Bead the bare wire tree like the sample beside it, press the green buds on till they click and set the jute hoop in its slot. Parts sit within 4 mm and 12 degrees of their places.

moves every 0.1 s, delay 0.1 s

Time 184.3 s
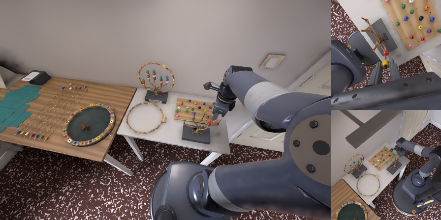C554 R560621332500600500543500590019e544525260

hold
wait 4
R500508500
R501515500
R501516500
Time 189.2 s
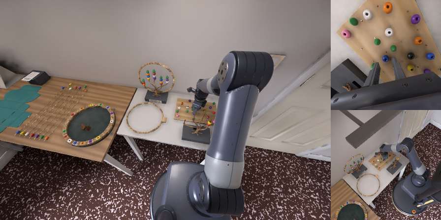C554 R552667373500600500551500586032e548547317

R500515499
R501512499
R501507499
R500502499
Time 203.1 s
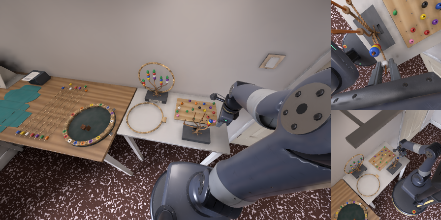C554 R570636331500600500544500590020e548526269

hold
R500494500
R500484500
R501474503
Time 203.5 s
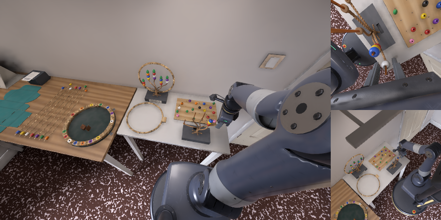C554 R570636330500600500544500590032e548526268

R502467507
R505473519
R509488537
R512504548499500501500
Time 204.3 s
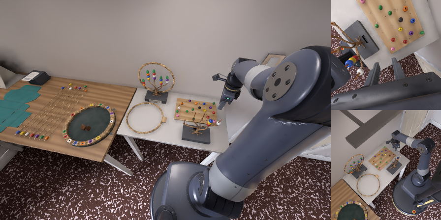C554 R576628355500600499544501590032e553530286

R510538536
R509540532
R509541530
R509541529
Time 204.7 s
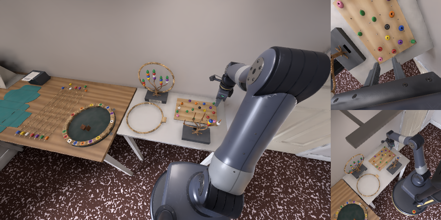C554 R580643372499600499544501590032e559540305

R508540527
R506534522
R505525517
R503513510
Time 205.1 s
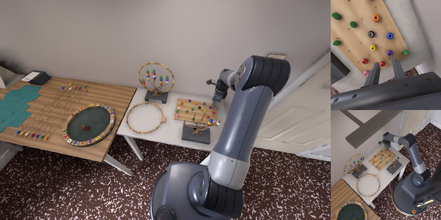C554 R583660384499600499544501590032e563553320

R501505503
hold
hold
hold
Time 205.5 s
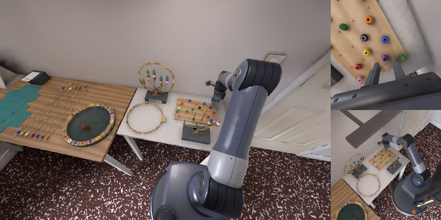C554 R584664387500600500544501590032e564556323

hold
hold
R500498498
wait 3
R500506499
R500513499
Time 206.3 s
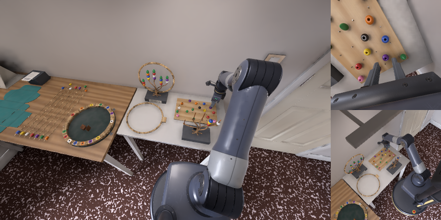C554 R584664387500600500544500590032e564556323

R500516499
R500516498
R500516498
R500513499
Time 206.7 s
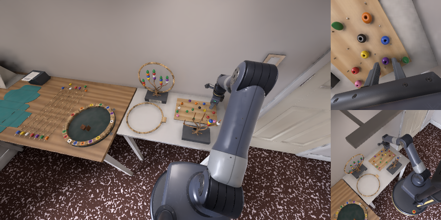C554 R584671387500600500544501590032e565559325

R500507499
hold
hold
R500498499500500500477
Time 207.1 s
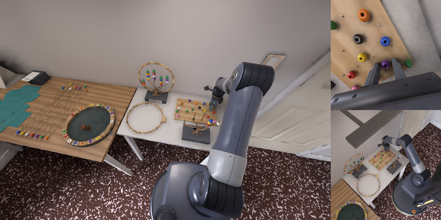C554 R584674387500600500544500590032e565561327

hold
hold
hold
hold
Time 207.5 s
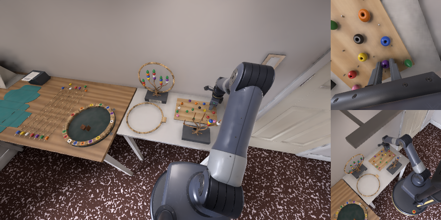C554 R584674387500600499544501590020e565561327

hold
R500489499
R500477497
R497466487
R493460476
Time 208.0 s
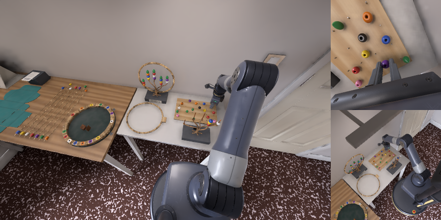C554 R584668385500600500544500590019e565558324

R491458468
R490459463
R489459461
R489460462
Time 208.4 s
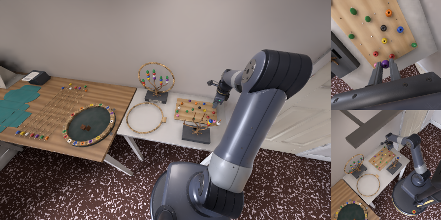C554 R580650371500600500544500590019e560543310

R489461461
R490463460
R490464457
R490467455
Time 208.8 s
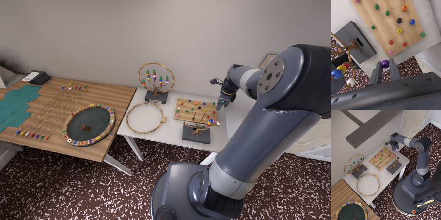C554 R575633354500600500544500590019e554531289

R490471455
R490475456
R492482465
R495489476
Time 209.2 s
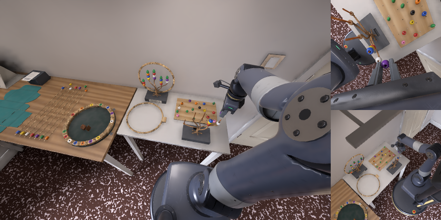C554 R571622335500600500544500590019e547525267

R498495487
hold
hold
hold
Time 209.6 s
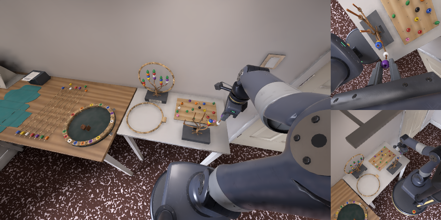C554 R570620330500600500544500590019e545525260

hold
hold
R501500500
R501500501
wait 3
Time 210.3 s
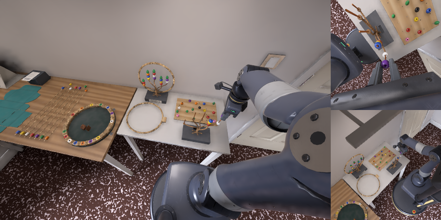C554 R570620331500600500544501590019e545525260

R500507499
R500513499
R500514499
R500513500
R500515500
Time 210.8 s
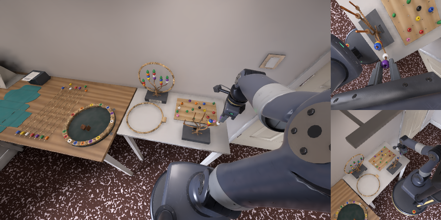C554 R570624330500600499544501590019e546525262

R500516500
R500510499
R500504499
hold
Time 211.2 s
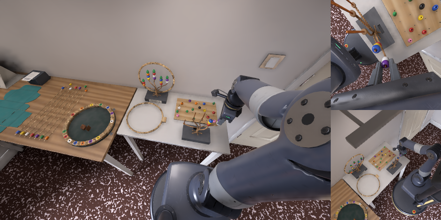C554 R570630330500600499544501590019e547525265

hold
R501499500500500500513
hold
hold
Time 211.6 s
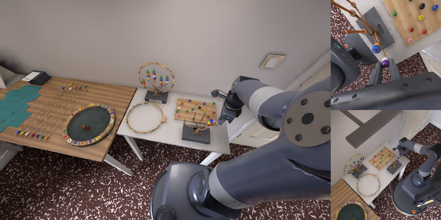C554 R570630330500600500544501590024e547525265

hold
R500494500
R500484500
R501476506500499500500
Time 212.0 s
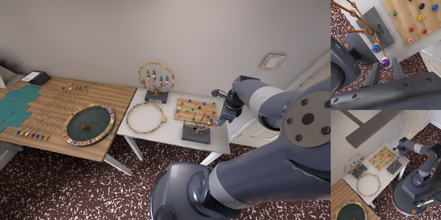C554 R570629330500600500544500590032e547525265

R504472518500496500500
R505483531500494500500
R505506541500492500500
R503525544500492500500
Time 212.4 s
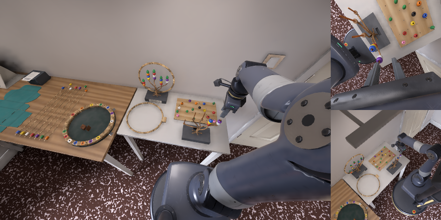C554 R571619338500600500540500592032e547525267

R502536540500492500500
R501541536501492500500
R500543533501493500500
R500542532501493500500
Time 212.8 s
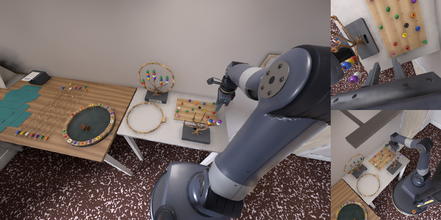C554 R572633356500600499528501596032e553531288

R500542533501493500500
R501542533501493500500
R501541531501493500500
R500535526501494500500
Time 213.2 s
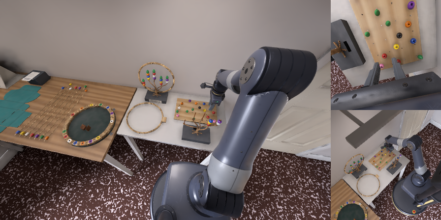C554 R572652371500600499518501598032e556541308

R500526519501496500500
R500514511501498500500
R500505504
hold
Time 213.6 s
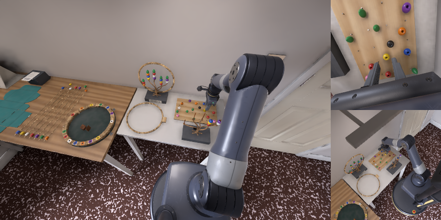C554 R572664380500600500511500599032e558550319

hold
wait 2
R501499498
hold
hold
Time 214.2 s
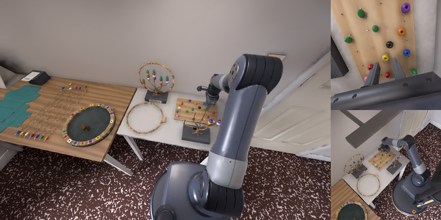C554 R572664380500600500511500599032e558550319

R500499499
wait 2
R499506499
R499513499
R500517500
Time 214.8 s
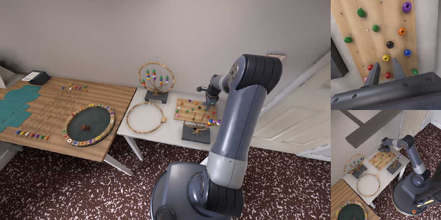C554 R572666380500600500511500599032e558551319

R500517500
R500515499
R500513499
R500507499
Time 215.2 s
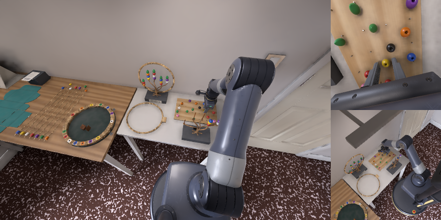C554 R572673380500600500511500599032e559554323

hold
hold
R500499499500499500477
hold
R501499499500500500500
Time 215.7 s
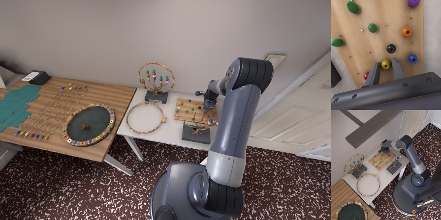C554 R572674380500600500511500599027e559555324

hold
hold
hold
R500490499
R499479498
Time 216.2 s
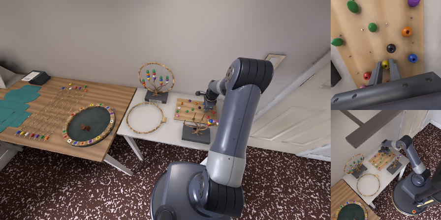C554 R572674380500600500511500599019e559555324

R493468493500502500500
R487462486500504500500
R482460479500505500500
R478460476500506500500
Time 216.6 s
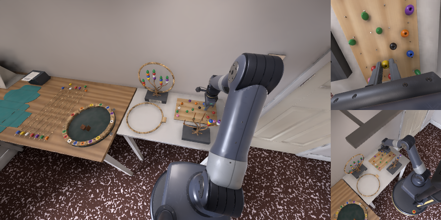C554 R569662377500600500514500599019e556548316

R477460475499506500500
R477460475499506501500
R477461475500507501500
R477460475500507500500
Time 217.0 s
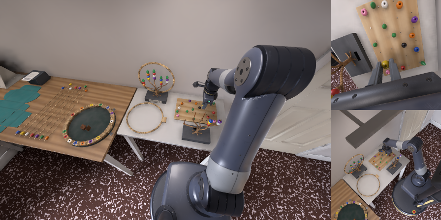C554 R559645367500600500523500597019e550536300

R478460475499506500500
R478461475499506500500
R477462474499506500500
R478464472500506500500
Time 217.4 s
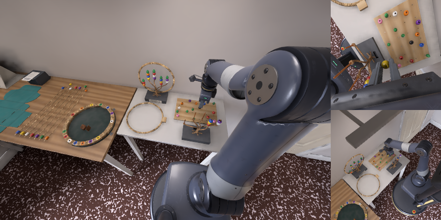C554 R549627356500600500532500595019e545528282

R480469468500507501500
R482475466500507501500
R488485471499505500500
R494493480499503500500
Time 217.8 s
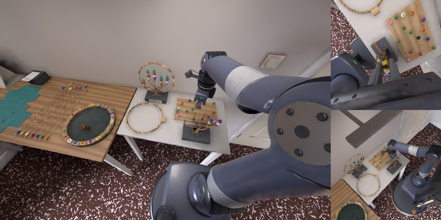C554 R540614342500600501542499591019e544525264

R497498490
hold
hold
R501499500
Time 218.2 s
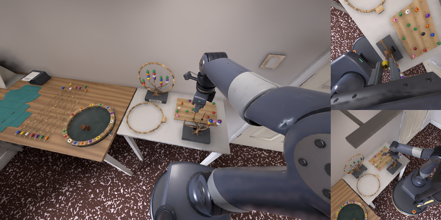C554 R538612336500600500544500590019e544525259

R501500500
R501507500
R501513500
R501514500
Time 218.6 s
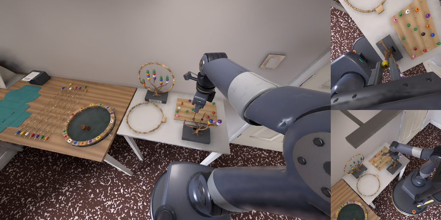C554 R538613337500600500544500590019e544525259

R500514499
R500514499
R500516500
R501521500
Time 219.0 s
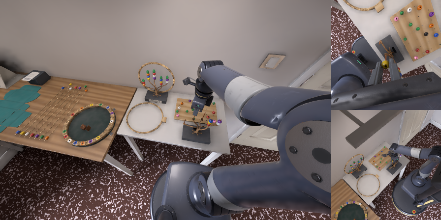C554 R538620337500600500544500590019e544525262

R501526500
R501525499
R500520499
R500510499
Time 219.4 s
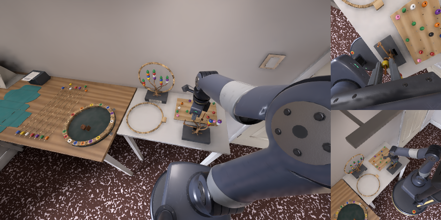C554 R538630337500600500544500590019e543525267

R501503499
hold
hold
R501501500500500500513
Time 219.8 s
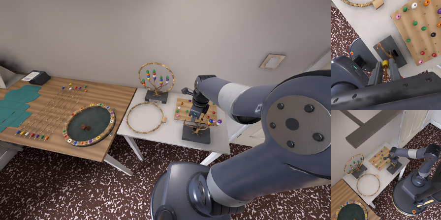C554 R538633337500600500544500590019e543526269

hold
hold
hold
R500493499
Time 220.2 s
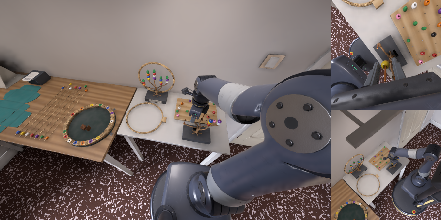C554 R538633337500600500544500590032e543526269

R500482499
R501471500
R501461500
R506465510500499500500
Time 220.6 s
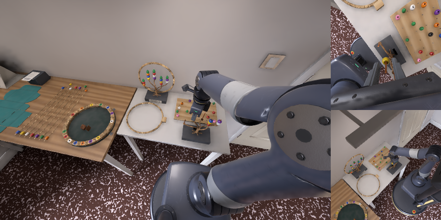C554 R538626337500600500544500590032e544525265

R514479529500498500500
R521494544499498500500
R525504549499497500500
R526513547500497500500
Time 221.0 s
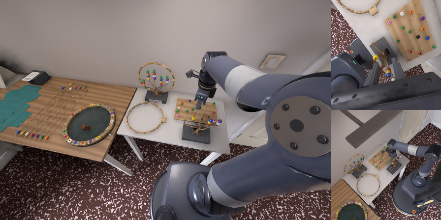C554 R543616348500600500542500591032e544526271

R526520545501497500500
R525528542501496500500
R524534537501496500500
R523539533501497500500
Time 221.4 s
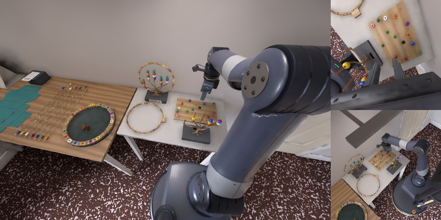C554 R554624368500600499537501593032e547532292

R523542530501497499500
R522544528501497499500
R521544527501497500500
R521543527501497500500
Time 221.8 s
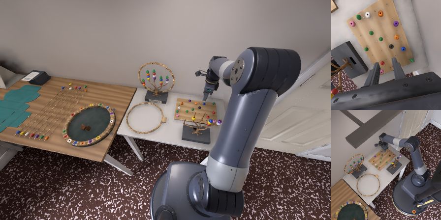C554 R564642382500600499533501594032e552542310

R521542526501497500500
R518536522
R512525515500498500500
R507514509
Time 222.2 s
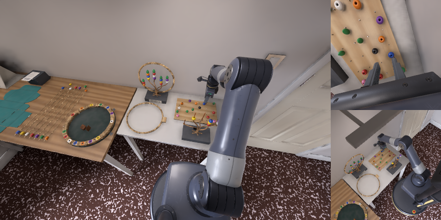C554 R572660393500600500529500596032e558556324

R503506503
hold
hold
hold
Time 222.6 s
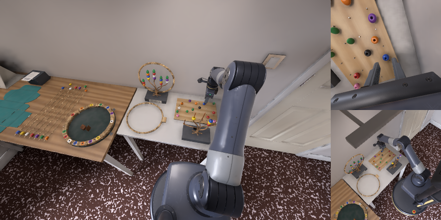C554 R574664396500600499528501596032e559560327

R500506499
R500513499
R500517499
R500517499
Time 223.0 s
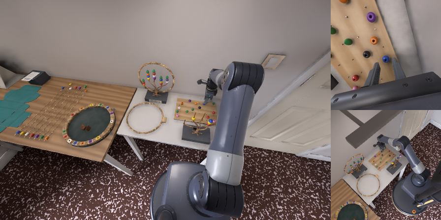C554 R574667396500600499528501596032e559561328

R500515499
R501512499
R501506499
R500502499
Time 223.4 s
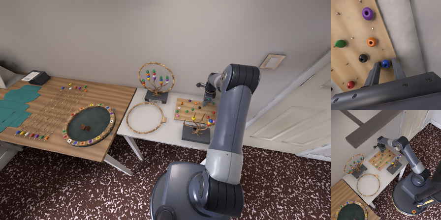C554 R574674396500600499528501596032e560565331

hold
R500499499501500500477
hold
R500499499500500500500
